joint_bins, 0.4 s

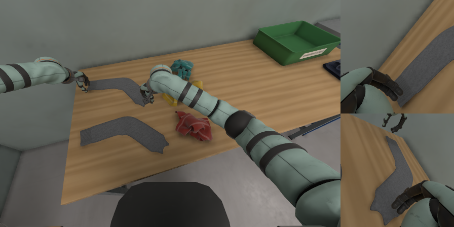R joints 65 10 -47 79 60 -84 46, 538 104 65, 0 0 -100, 73 68 0, 34, tips 13 16 104, 18 62 105, 4 63 105. L joints 81 75 -95 79 81 -39 59, 616 424 65, 0 0 -100, -99 -17 0, 34, tips 13 -16 105, 18 -62 105, 4 -63 105. Torso joints 225. Base. Head 0 48. Camera 147 2 535, 55 0 -84, 0 -100 0

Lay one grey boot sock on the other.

141 107 124 72 119 166 100 109 128 128 128 128 128 128 128 128 128 115 88 139 49 179 136 57 106 128 128 128 128 128 128 128 128 128 128 128 128 128 128 128
